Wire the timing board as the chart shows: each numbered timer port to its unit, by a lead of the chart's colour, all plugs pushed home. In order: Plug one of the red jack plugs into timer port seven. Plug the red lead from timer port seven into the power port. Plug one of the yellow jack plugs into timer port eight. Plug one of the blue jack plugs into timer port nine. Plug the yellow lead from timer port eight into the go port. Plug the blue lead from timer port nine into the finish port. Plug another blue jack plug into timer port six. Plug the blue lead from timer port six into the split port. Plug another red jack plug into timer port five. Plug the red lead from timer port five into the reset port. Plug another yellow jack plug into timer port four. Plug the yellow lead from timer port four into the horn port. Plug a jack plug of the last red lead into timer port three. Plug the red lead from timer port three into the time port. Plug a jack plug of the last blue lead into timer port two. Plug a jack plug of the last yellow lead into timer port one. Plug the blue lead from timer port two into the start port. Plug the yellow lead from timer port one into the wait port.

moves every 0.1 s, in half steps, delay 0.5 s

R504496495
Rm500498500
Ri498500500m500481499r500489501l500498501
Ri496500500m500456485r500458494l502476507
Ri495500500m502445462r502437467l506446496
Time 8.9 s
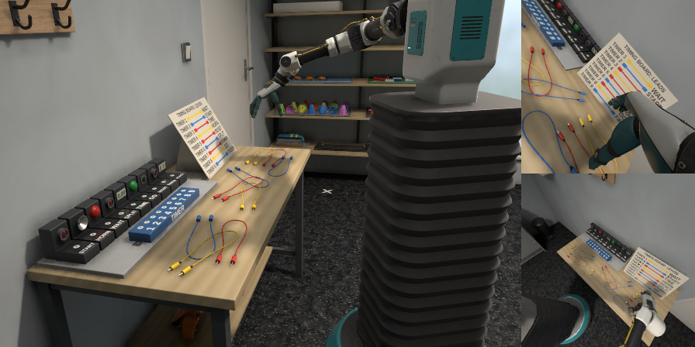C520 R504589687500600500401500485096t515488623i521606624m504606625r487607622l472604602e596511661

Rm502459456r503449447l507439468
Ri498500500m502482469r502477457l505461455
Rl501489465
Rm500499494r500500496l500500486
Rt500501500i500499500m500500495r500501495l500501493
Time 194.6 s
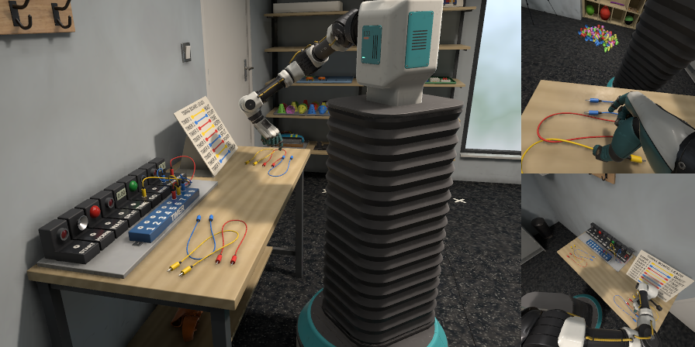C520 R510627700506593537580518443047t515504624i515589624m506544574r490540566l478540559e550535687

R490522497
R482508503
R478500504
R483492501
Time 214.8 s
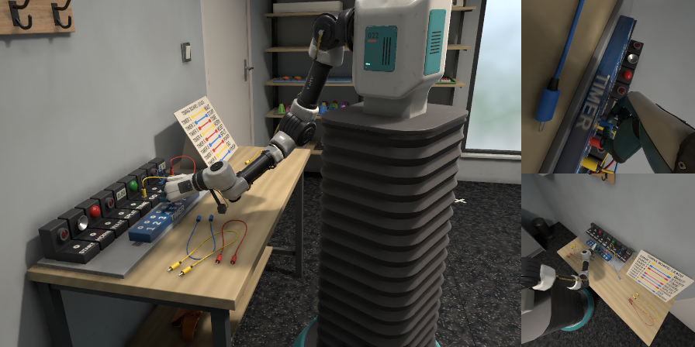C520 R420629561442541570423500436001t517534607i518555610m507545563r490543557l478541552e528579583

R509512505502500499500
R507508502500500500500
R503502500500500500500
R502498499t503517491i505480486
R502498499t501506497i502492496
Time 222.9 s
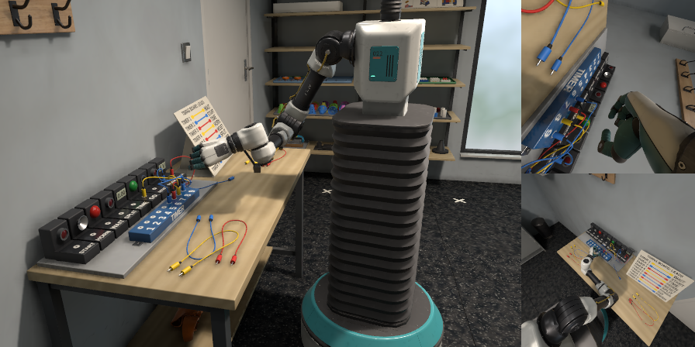C520 R443605568421541545451499413011t517528606i517566608m506543574r490540566l479539559e525590639

R505502516518500484500
R509502521523500480500
R511504524527498476500
R512506526528498474500
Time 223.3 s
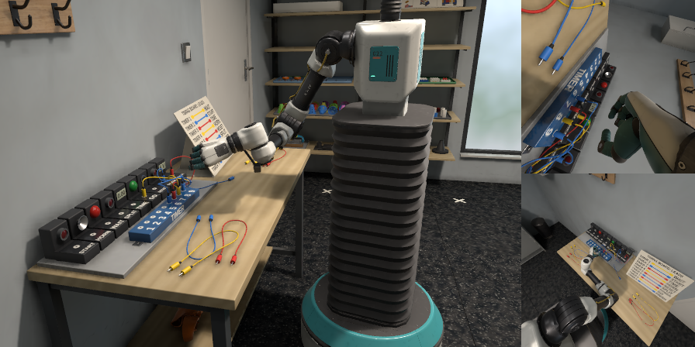C520 R443605569421542546451503413011t517528606i517566608m506543574r490540566l479539559e525590639

R511506527528498474500
R509506525528498474500
R509506525525498473500
R511506527524496472500
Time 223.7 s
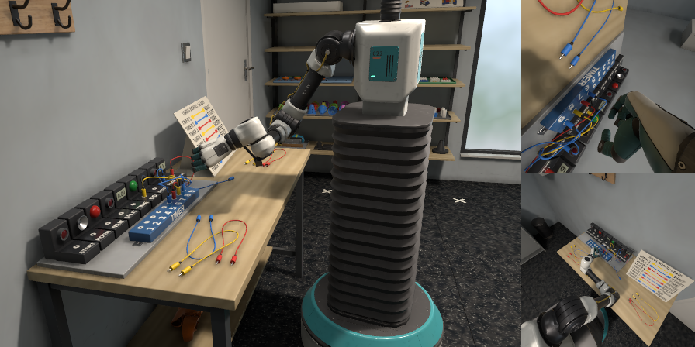C520 R444607573426544552452520415011t517528606i517566608m506543574r490540566l479539559e523588640

R511506527524496472500
R511506527524494472500
R509506525522494470500
R509508528521494469500
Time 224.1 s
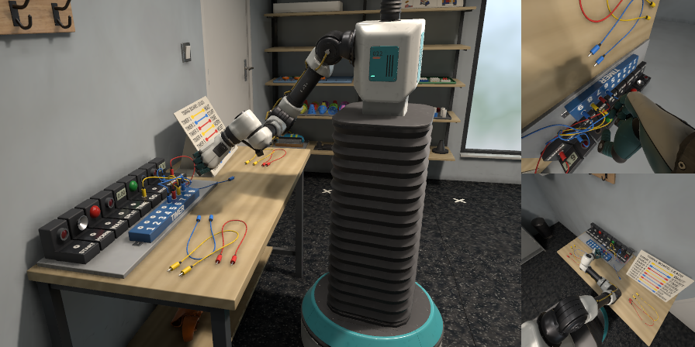C520 R447609580435546560462549421011t517528606i517566608m506543574r490540566l479539559e517584640

R509508528520494470500
R512506529518494468500
R512506529516494468500
R509506528516492468500
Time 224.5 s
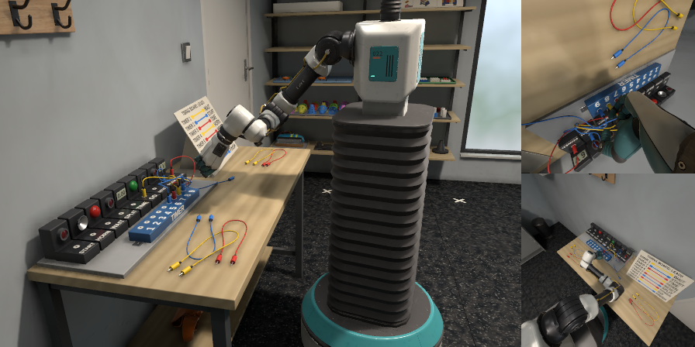C520 R449611586442548566478569430011t517528606i517566608m506543574r490540566l479539559e510579642

R509506528514492466500
R511506527512492466500
R510506530509492465500
R512506531508492464500
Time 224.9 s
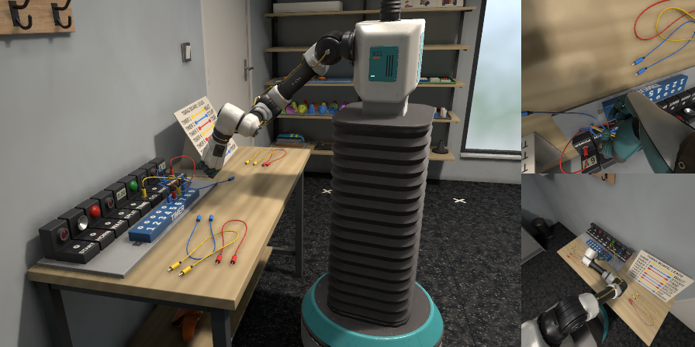C520 R451613592449551570497579439011t517528606i517566608m506543574r490540566l479539559e506574644

R510506530506490465500
R510506530503490465500
R510506533502492463500
R510506533500492464500
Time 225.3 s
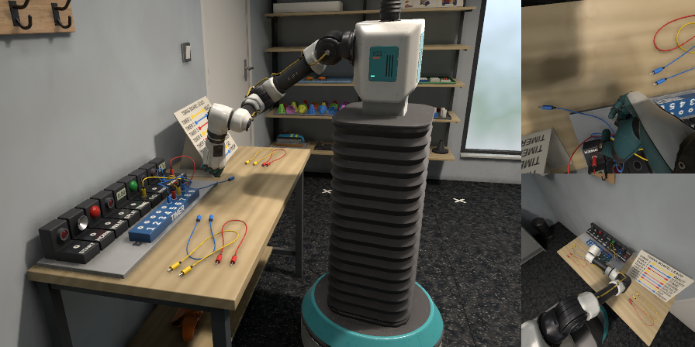C520 R453615599458555572521583448011t517528606i517566608m506543574r490540566l479539559e499565646

R510506533498490464500
R510506533493490465500
R511506534493492465500
R511506534490492465500
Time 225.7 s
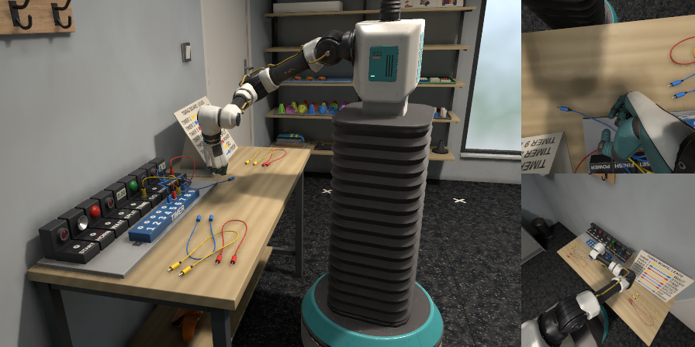C520 R456618607470563572549575455011t517528606i517566608m506543574r490540566l479539559e493552649

R511506534487492467500
R510504535486492468500
R510504535484494469500
R510504535481494469500
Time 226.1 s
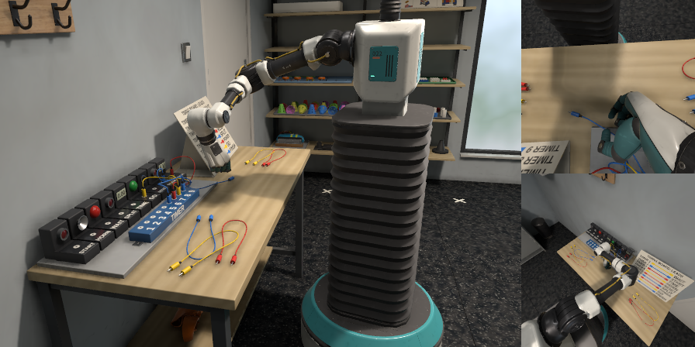C520 R458621614483571568570557457011t517528606i517566608m506543574r490540566l479539559e490544650

R511506534480494470500
R513510533478494474500
R510512533479494476500
R508516527483496481500
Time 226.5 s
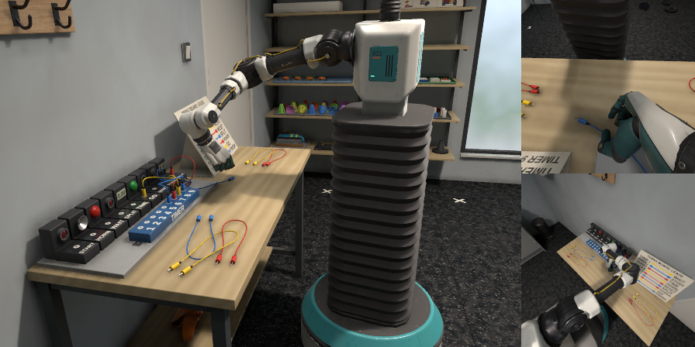C520 R460623620496580560583537457011t517528606i517566608m506543574r490540566l479539559e489541650

R508520517487498487500
R507516510495498494500
R505512504498498497500
R503506500
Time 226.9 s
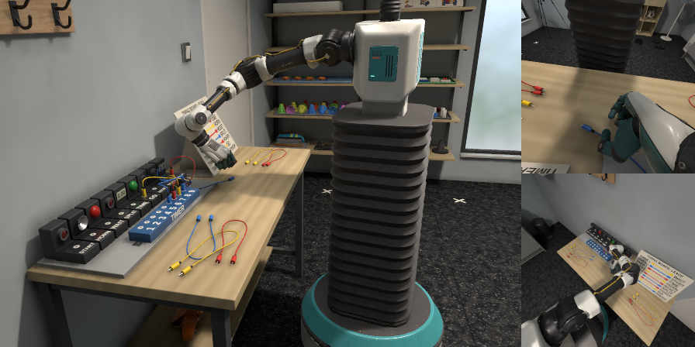C520 R462626627511588547590512458011t517528606i517566608m506543574r490540566l479539559e489541650

hold
hold
hold
hold
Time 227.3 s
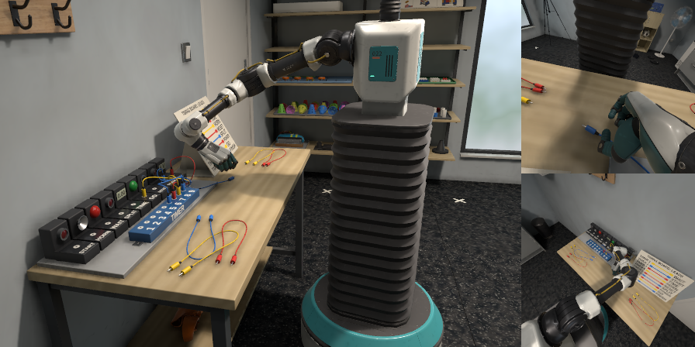C520 R463631630518590540591500459011t517528606i517566608m506543574r490540566l479539559e492550649

hold
R503494500
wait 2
R504496499
hold
R504496502
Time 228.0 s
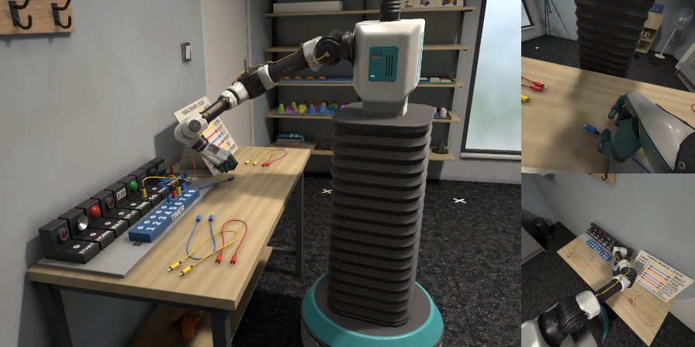C520 R463631630518590540591500459011t517528606i517566608m506543574r490540566l479539559e492551649

R508504507
R510514513
R514526522498498501500
R516536528
R518542527498498501500
R513538517
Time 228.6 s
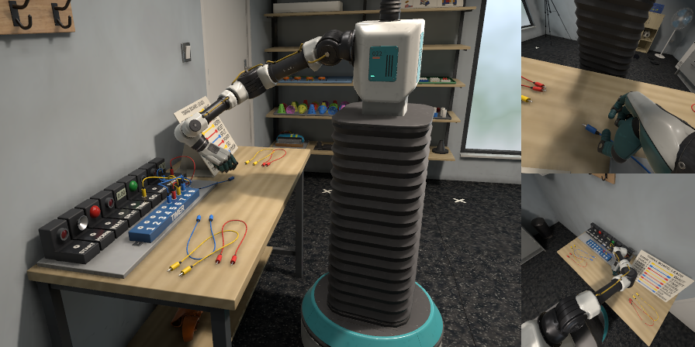C520 R463632631518590540591500459011t517528606i517566608m506543574r490540566l479539559e492550649

R507530510
R504522502
R503512498
R503506498
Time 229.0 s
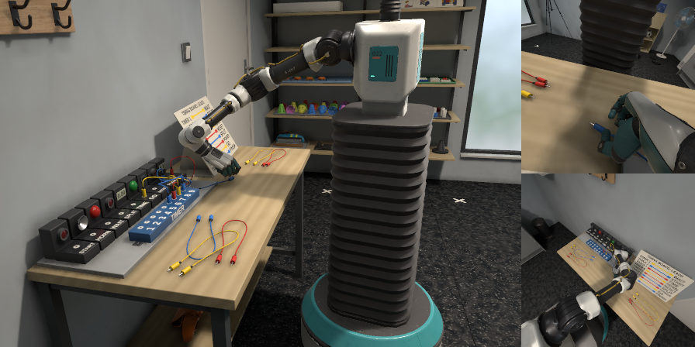C520 R466639635518590539592500460011t517528606i517566608m506543574r490540566l479539559e494553650

hold
hold
hold
Rt500505500i501495500
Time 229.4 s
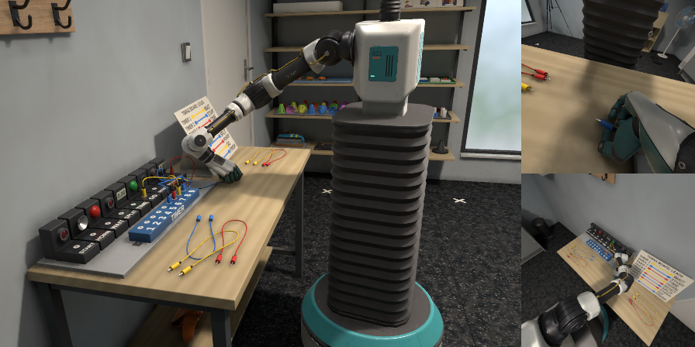C520 R467645637517590539592500460011t517528606i517566608m506543574r490540566l479539559e497560648

hold
hold
Ri500495500
hold
Rt499502501i500496501
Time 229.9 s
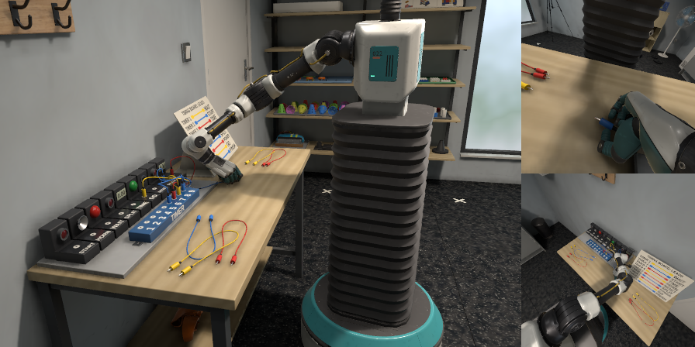C520 R467646637517590539592500460011t518528606i517566608m506543574r490540566l479539559e498562647

Rt499499500i500499500
Rt500502498i501497498m500500498r500501498l500500499
Rt500505496i501495496m500500497r500500497l500500497
R503498500t500506497i501495497m500500497r500500497
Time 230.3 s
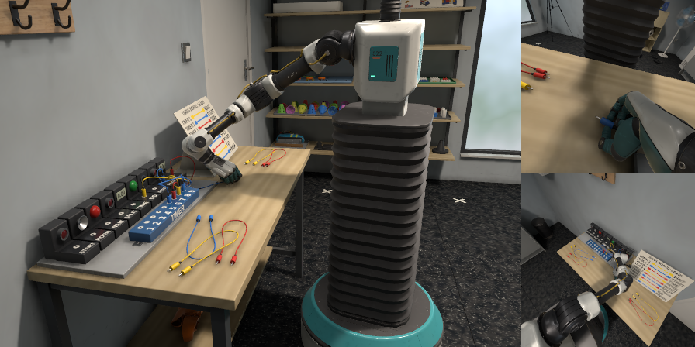C520 R467646637517590539592500460003t518533606i518559607m507543574r490540566l479539559e498562647

Rt500506498i501493498m500500497r500500497
Rm500500497r500500497l501501498
Rt500506498m500500497r500500497l501501498
Ri501493497m500500497r500500497l501501498
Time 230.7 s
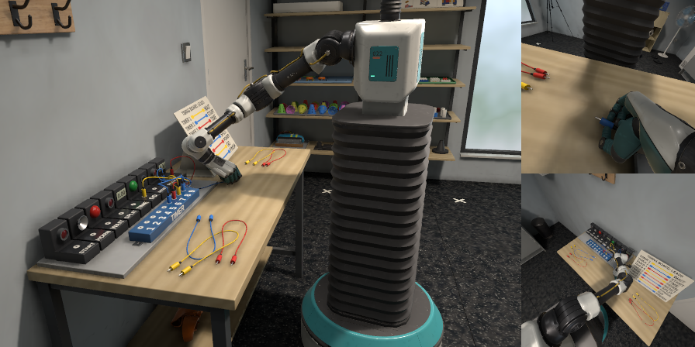C520 R467646637517590539592500460003t518533605i519558607m507543573r490540565l479539559e498562647

Rm500500497r500501497l500500498
R503496500t501508496i502491495m500500497l500500498
R503484500t502514493i503486492m500501498
R503470500t502515492i503485491m500501498r500501498l500501498
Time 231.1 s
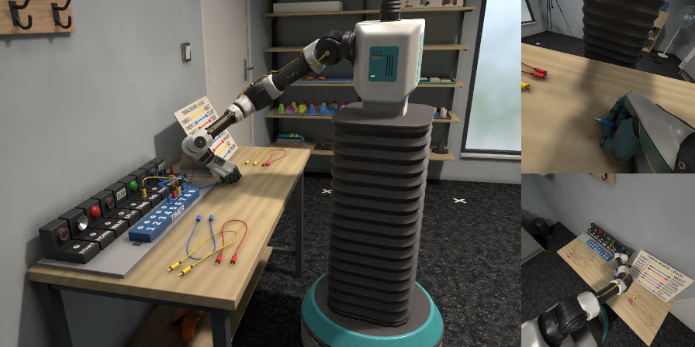C520 R467646637517590539592500460001t518535605i519557607m507543568r490540561l479540555e498562647

R502452499504498502500t502510495i502490494m500501498
R501440494508498504500t501507497i501493496m500501498
R497436487513496507500t501508496i501492495r499501499
R493440478517494512500t502510495i501490494
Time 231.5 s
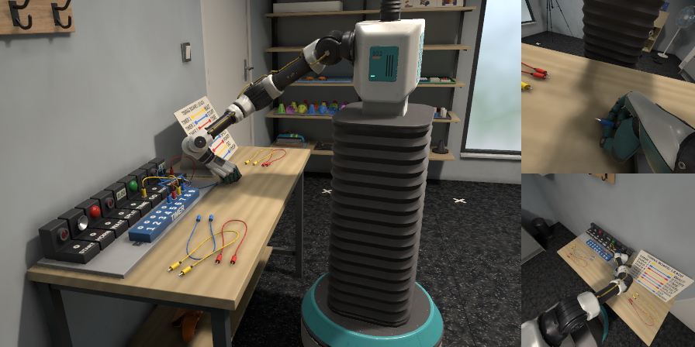C520 R467646637517590539592500460000t518535605i519557607m507544565r490541558l479541553e498562647

R487448467519494518500t502509496i502491495r499501499
R483458458518496524500t501507497i501493496r500501499
R475464448515500529500
R471468439507502532500r500501500
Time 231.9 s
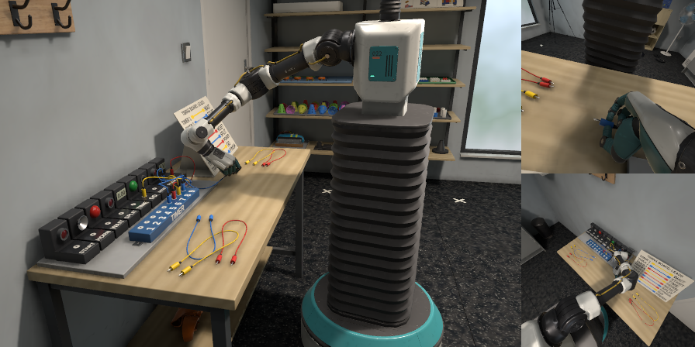C520 R466635636513589544593505462001t517535605i519557607m507545563r490542556l478541551e493547653

R469472433498504534500
R465474428492506536500
R467476427490508536500t502508496i502492495
R466478426486510534500
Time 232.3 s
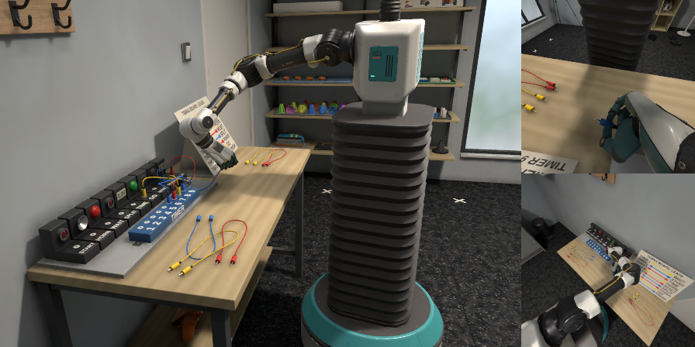C520 R462626629499583555592523467001t517535606i519557607m507545562r490543556l478542551e489540652

R468480426482508532500t502510495i501490494
R467482424479508531500t502512494i501488493
R467482424478508530500t502514493i502487492
R469484423475508527500t502516491i503486491
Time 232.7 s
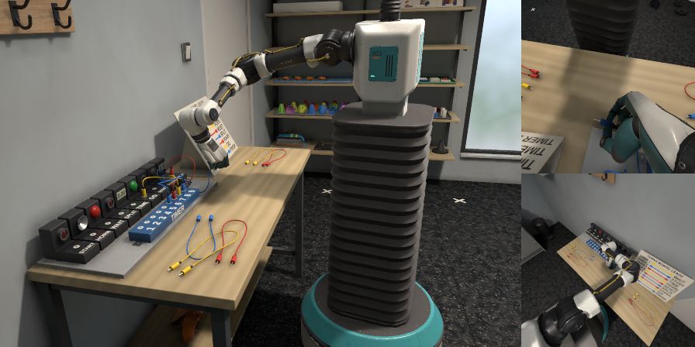C520 R453620612478581554580547462001t517535606i519557607m507545562r490543556l478542551e488538649

R472484424475506527500t503517490i504484490
R472486424472506526500
R472486424471506525500t503518490i504483489
R473486422471506525500
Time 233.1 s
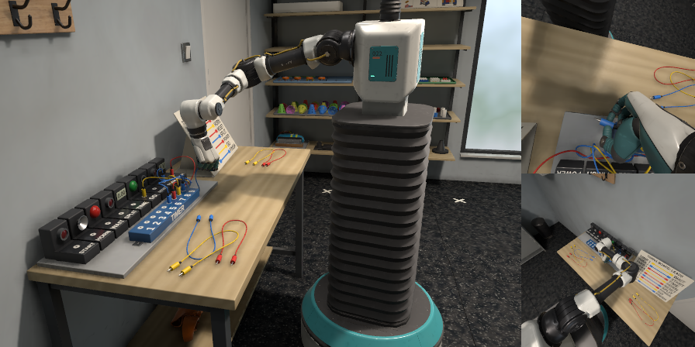C520 R445617598465582545566556451001t518535605i519556607m507545562r490543556l478542551e488541648

R476486425471506525500
R476488425470504523500
R478488426467504523500
R481490429469504522500
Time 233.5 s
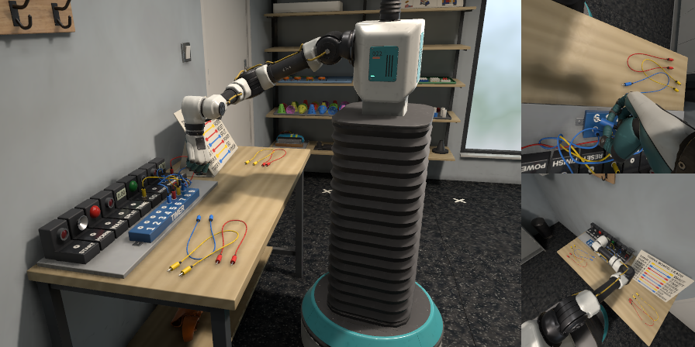C520 R437614579450581530551556434001t518535605i519556607m507545562r490543556l478542551e491553643

R484490437472502519500
R489490446475500517500
R494492462481500512500
R496494475489500509500
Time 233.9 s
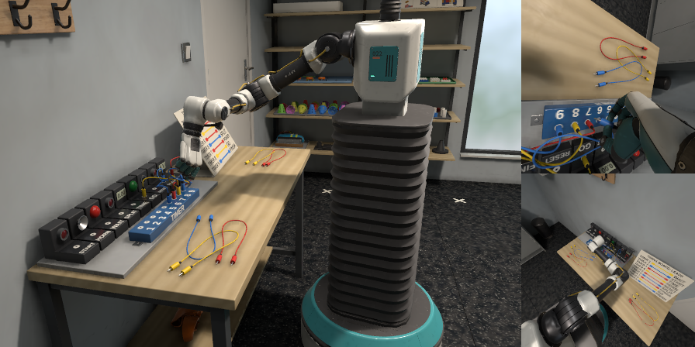C520 R431611562437577515539547421000t518535605i519556607m507545562r490543556l478542551e495564637

R499496488494500505500t502514493i503486492
Rt502510496i502490495m500500499r500501499l500501499
Rt502508497i502491496
hold
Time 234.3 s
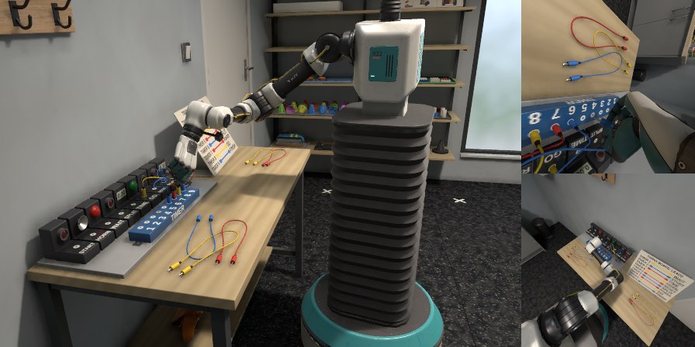C520 R427610550429571502533536413000t518535605i519556607m507545562r490543556l478542551e499570632

Rt501509496m500500501
hold
hold
R501498502
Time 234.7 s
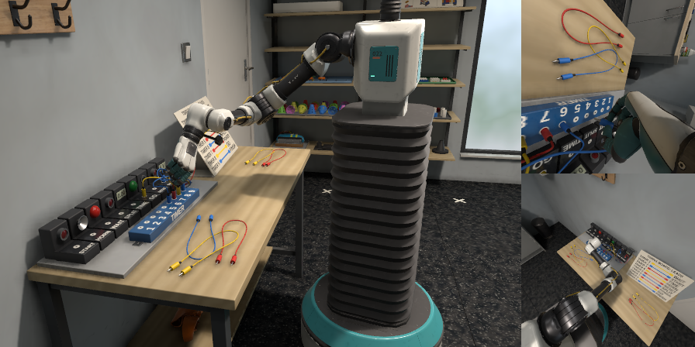C520 R427610548428569500532534412001t518535606i519557608m507545562r490544555l478542550e499572631

hold
hold
hold
B501501499
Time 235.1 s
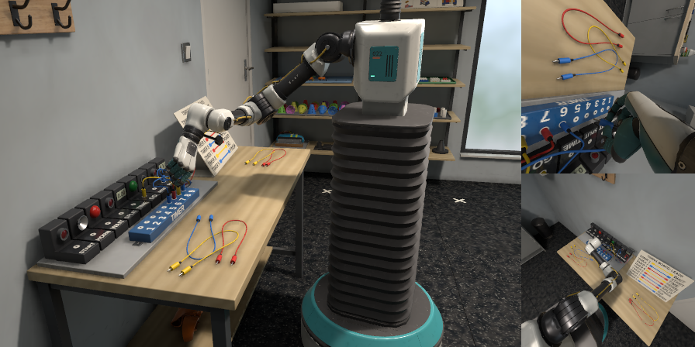C520 R427610548428569500532534412001t518535606i520557608m507545563r490544555l478543550e499571631

B505503495
B511506489
B517509483
B523513477
B529516472
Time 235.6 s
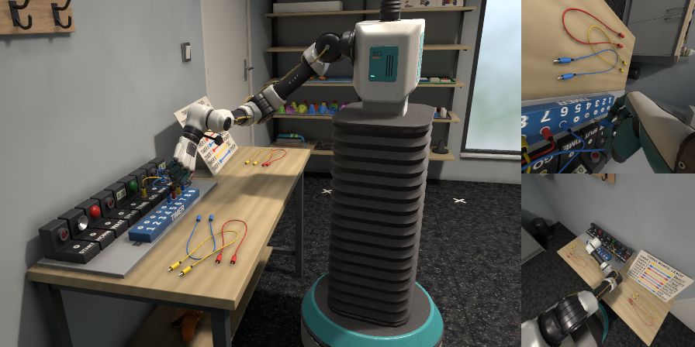C520 R427610548428569500532534412001t518535606i520557608m507545563r490544555l478543550e499571631

B533518468
B537520463
B542522458
B545524455
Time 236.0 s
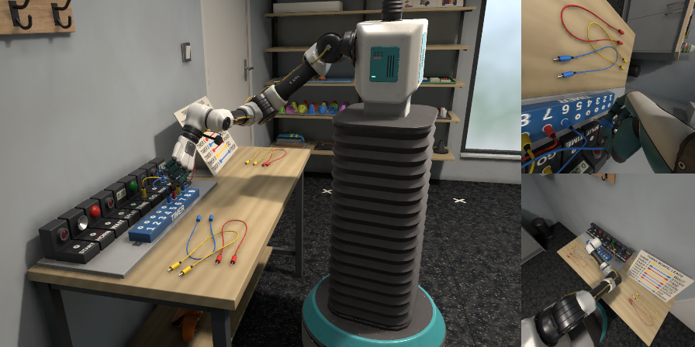C520 R425610549428569503529534410001t518535606i520557608m507545563r490544555l478543550e501571630

B549526452
B550526451
B553528448
B554528447
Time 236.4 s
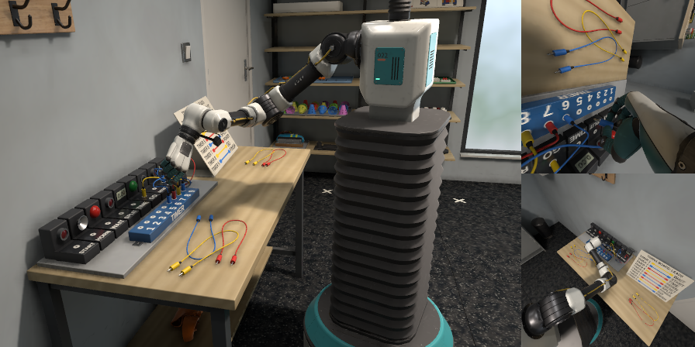C520 R422610551429569511519534408001t518535606i520557608m507545563r490544555l478543550e505571624

B555528447
B553527449
B551527450
Rt503509496i501491494r500499501l500499501 B550526450
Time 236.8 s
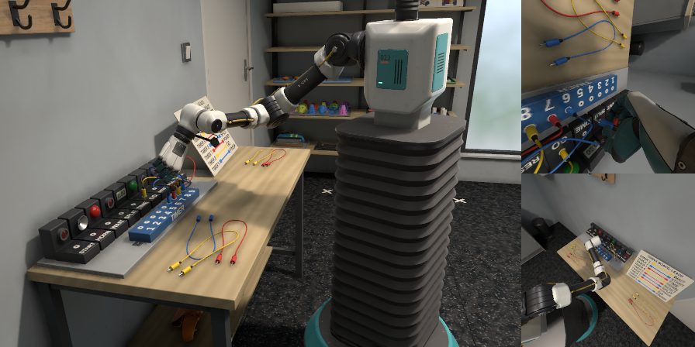C520 R416610555431569522504534406001t518535606i520557608m507545563r490544555l478543550e511571612

B547525454
B545524456
B541521460
B536519464
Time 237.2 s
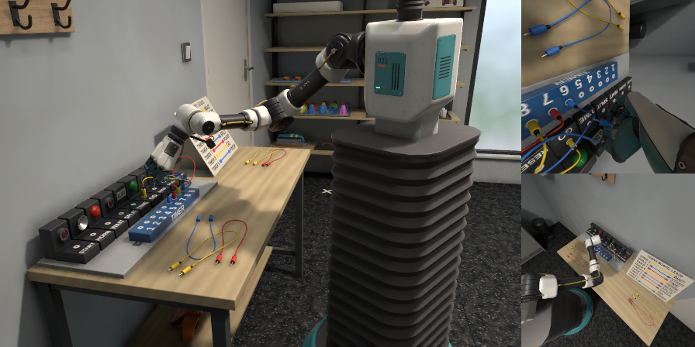C520 R411610559436569533489534407001t518535606i520557608m507545563r490544555l478543550e514571600

B531517469
B527515473
B521511479
B515508485
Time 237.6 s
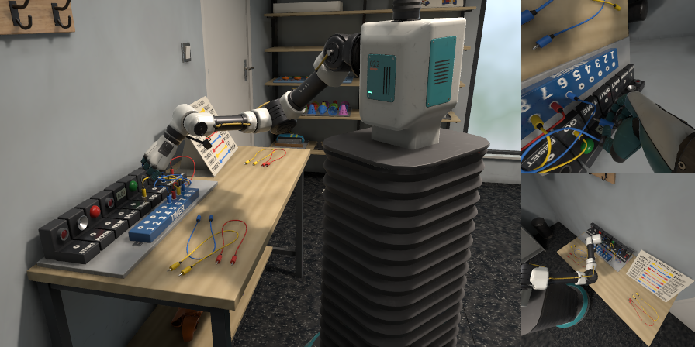C520 R408610562440569540478534409001t519535606i520556608m507545563r490543556l478542551e515571593

B508505491
hold
R504494499
hold
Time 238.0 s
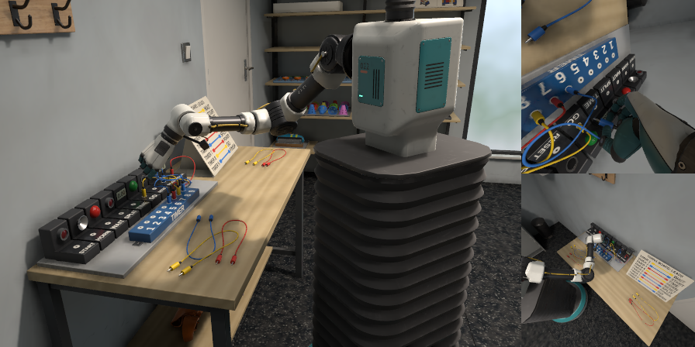C520 R406610565444569545470534411001t519535606i520556608m507545563r490543556l478542551e515571586

hold
hold
R495496491498500504500
R489496483497500510500
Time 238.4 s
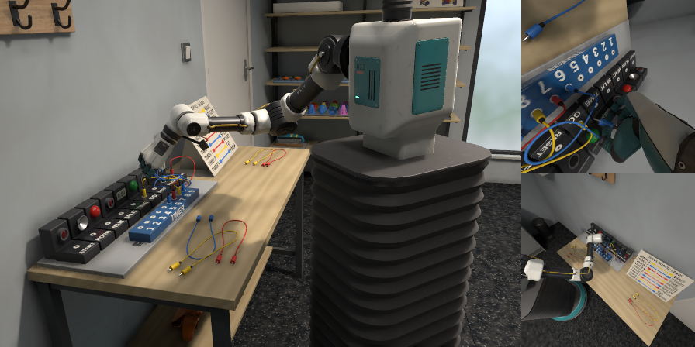C520 R406610567445569547468534412001t519535606i520556608m507545563r490543556l478542551e515571584

R479498473495500516500
R470500460493502523500
R461498449490502530500
R455498441490502533500i501490494
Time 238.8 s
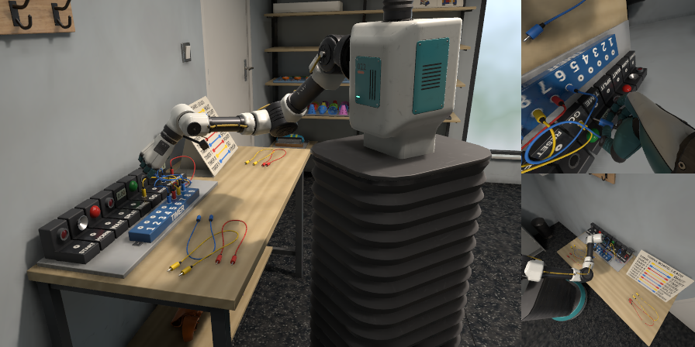C520 R406610566444569546468533411001t519535606i520556608m507545563r490543556l478542551e515572583

R452500441488502534500t502512495i501488493l501500500
R453502443488500534500t502514493i501487491
R461504449492500532500t502516492i501485490
R471506459494500525500t502517490i503484489
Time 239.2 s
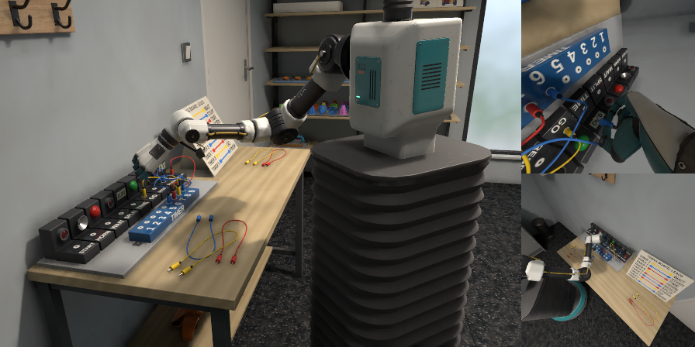C520 R399610558434562543462523410001t519535606i520556608m507545563r490543556l478542551e515579575

R482506473495500516500t503518489i504483488
R492504486497500510500t502514492i503486491r500501499
R498500494t501510496i502490494m500500499l500501499
Rt501508497i502492495
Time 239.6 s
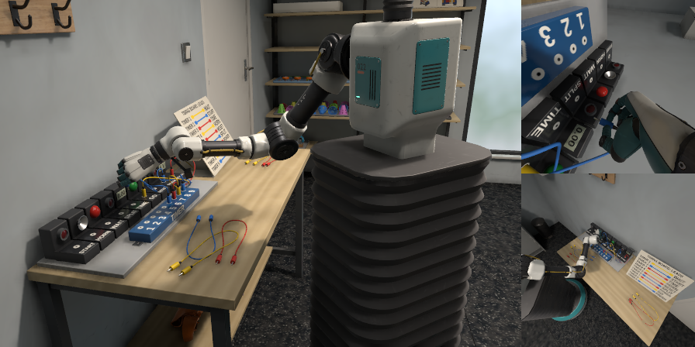C520 R388611546422548539458506409001t519535606i519556608m507545563r490543556l478542551e513586560

hold
Ri502491495
hold
R503500498
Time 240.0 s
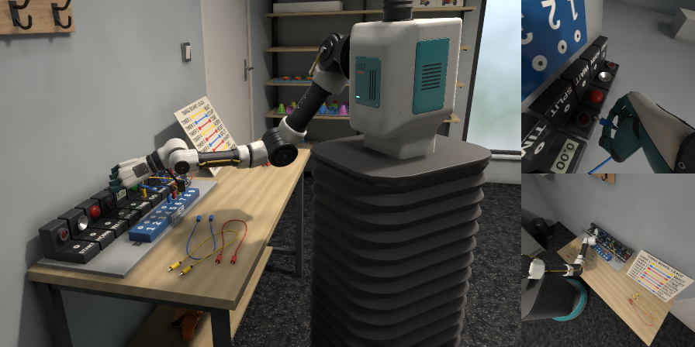C520 R385612542418542538458500409001t519535606i518556608m507545563r490544556l478542551e512587555

R502512499
R503526500503500500500
R503542500504500499500
R503550500505500496500
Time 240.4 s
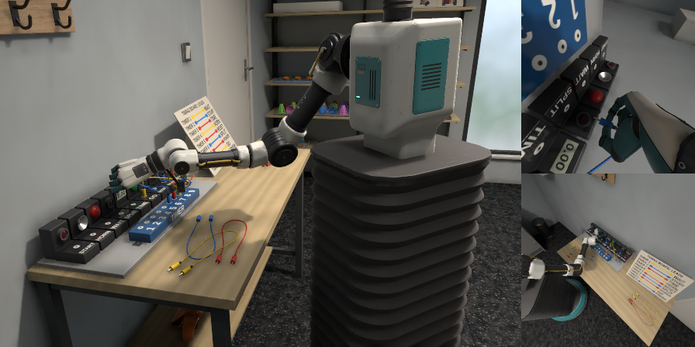C520 R385612542418542538458500409001t519535606i520557608m507545562r490544555l478543550e512587555

R503542500
R503524498
R504510499
hold
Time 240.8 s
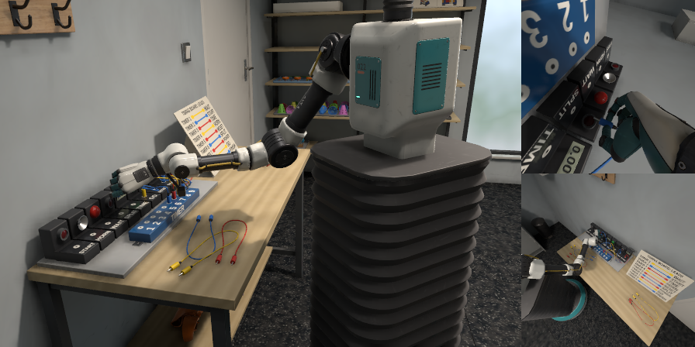C520 R385618542418542539458502409001t519535606i520557608m507545562r490544555l478543550e512588552

R503496500503500500500
hold
hold
R503498498
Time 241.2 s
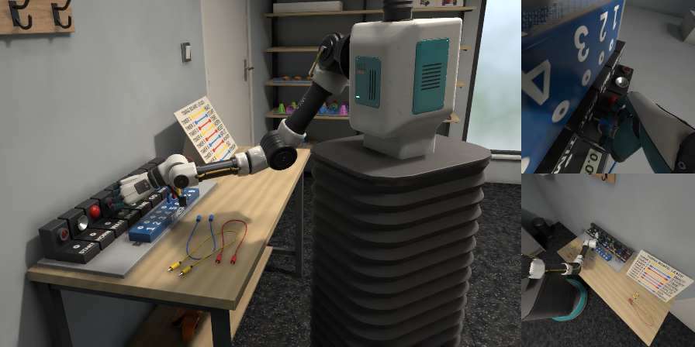C520 R385625542419543540458503409001t519535606i520557608m507545562r490544555l478543550e512588550

R502500496
R502502496
R502504499
R504506499
R506504498
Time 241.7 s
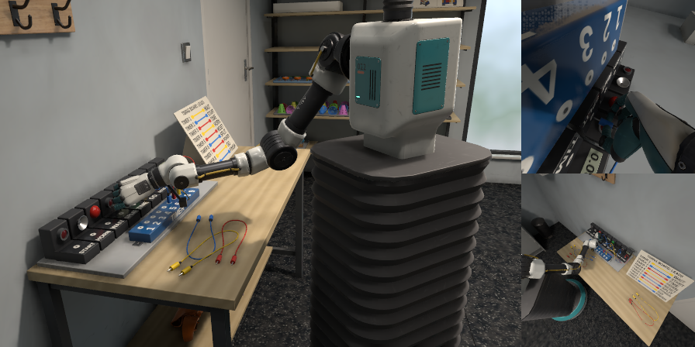C520 R385625543419542540458505409001t519535606i520557608m507545562r490544555l478543550e511588550

R506504498
Rt502510495i501489493m500500501l501499501
Rt502512494i501487492
Rt502514492i501485490
